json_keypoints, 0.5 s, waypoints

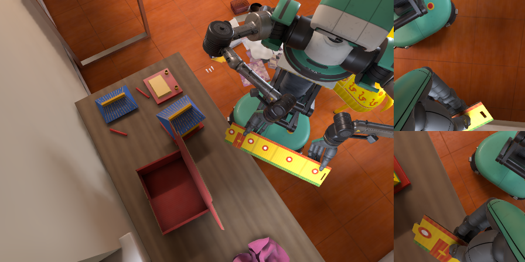R 509 -132 194, 70 -21 -68, -71 -14 -69, 0, tips 15 41 124, 20 53 126, 4 51 125, -12 49 122, -27 48 110. L 499 176 191, 75 21 -63, 64 6 77, 0, tips 15 -38 124, 21 -50 125, 4 -51 125, -13 -51 122, -28 -51 110. Base. Camera 901 -145 1135, -30 -16 -94, -47 88 0
{"right": {"points": [425.1, -107.4, 276.2, 516.2, -131.0, 201.0, 501.9, -133.7, 187.3], "thumb": [14.8, 40.7, 124.1], "index": [20.4, 53.1, 125.8], "middle": [4.2, 51.1, 125.4], "ring": [-12.4, 48.7, 122.0], "little": [-27.4, 48.4, 109.5]}, "left": {"points": [409.3, 151.4, 266.7, 505.1, 176.9, 198.5, 492.4, 175.8, 183.1], "thumb": [15.1, -37.5, 124.3], "index": [20.7, -49.9, 125.4], "middle": [4.0, -51.5, 124.7], "ring": [-12.7, -51.1, 121.5], "little": [-28.3, -50.5, 109.6]}, "base": [0.0, 0.0, 0.000]}

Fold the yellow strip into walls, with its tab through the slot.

{"right": {"points": [425.2, -106.5, 276.3, 513.8, -130.5, 198.5, 499.3, -131.6, 184.8], "thumb": [14.1, 60.0, 116.0], "index": [19.7, 39.6, 120.3], "middle": [4.0, 46.2, 123.0], "ring": [-11.9, 46.2, 120.8], "little": [-27.3, 48.4, 109.5]}, "left": {"points": [414.1, 151.1, 269.7, 508.3, 176.7, 199.3, 495.4, 175.0, 184.2], "thumb": [17.2, -59.8, 115.3], "index": [19.7, -39.6, 120.7], "middle": [4.7, -45.1, 122.3], "ring": [-12.1, -49.2, 120.9], "little": [-27.6, -48.6, 109.0]}}
